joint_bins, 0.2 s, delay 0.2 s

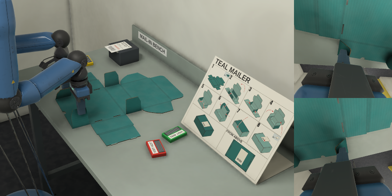R joints -26 -13 109 0 -97 27, 328 -94 63, 0 -1 -100, 0 -100 1, 0. L joints -23 -14 110 0 -97 23, 329 110 62, 0 0 -100, -1 -100 0, 0. Torso joints 833. Base. Camera -95 -1494 1055, 38 75 -54, 89 -45 1

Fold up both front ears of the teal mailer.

122 131 115 128 138 134 0 122 130 115 128 139 134 0 128 128 128 128
